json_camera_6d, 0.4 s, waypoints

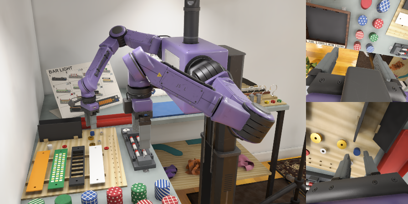R -306 114 1548, 1 93 36, -66 -26 70, 35. L -34 96 891, 1 93 36, -24 -34 91, 94. Base. Camera 1540, -1 -93 -36
{"right": {"position": [-0.306, 0.114, 1.548], "rotation": [-0.748, 0.243, -0.617, -0.663, -0.261, 0.701], "gripper": 0.035}, "left": {"position": [-0.034, 0.096, 0.891], "rotation": [-0.971, 0.093, -0.219, -0.238, -0.345, 0.908], "gripper": 0.094}, "base": [0.000, 0.000, 0.000]}

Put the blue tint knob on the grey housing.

{"right": {"position": [-0.306, 0.148, 1.561], "rotation": [-0.754, 0.241, -0.611, -0.657, -0.264, 0.706], "gripper": 0.035}, "left": {"position": [-0.035, 0.097, 0.891], "rotation": [-0.973, 0.094, -0.213, -0.232, -0.344, 0.910], "gripper": 0.094}, "base": [0.000, 0.000, -0.001]}
